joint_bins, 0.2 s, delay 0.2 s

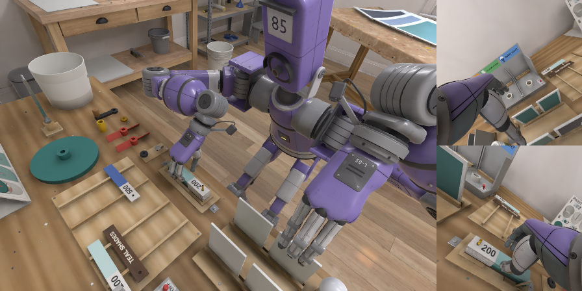R joints 126 44 -74 137 -118 102 -93, 461 -95 65, 3 0 -100, 100 -3 3, 31, tips 16 24 125, 24 70 125, 7 70 125, -10 43 55. L joints 156 55 -67 100 88 -106 44, 499 249 299, 0 0 -100, -100 0 0, 96, tips 15 12 123, 21 -106 124, 4 -106 125, -13 -107 122. Torso joints 251. Base. Camera 741 256 632, -54 -46 -71, -69 72 7

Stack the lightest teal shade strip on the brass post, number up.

127 115 124 91 118 115 108 88 128 128 128 128 128 128 128 128 128 128 128 130 128 128 128 128 128 128 128 255 128 128 128 128 128 128 128 128 128 128 128 128 128 128 128 128
